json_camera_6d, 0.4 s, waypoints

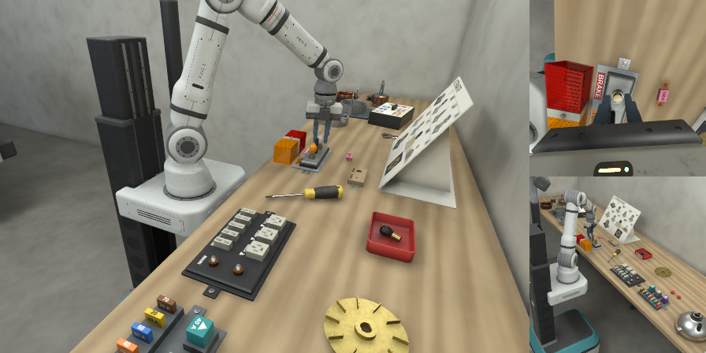R 188 -127 1049, -3 89 46, 100 7 -6, 24. Base. Camera 423, 3 -89 -46
{"arm": {"position": [0.188, -0.127, 1.049], "rotation": [0.084, -0.458, 0.885, 0.996, 0.065, -0.061], "gripper": 0.024}, "base": [0.000, 0.000, 0.000]}

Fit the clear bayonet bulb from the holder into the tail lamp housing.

{"arm": {"position": [0.187, -0.124, 1.050], "rotation": [0.340, -0.426, 0.838, 0.940, 0.183, -0.289], "gripper": 0.019}, "base": [0.000, 0.000, 0.000]}
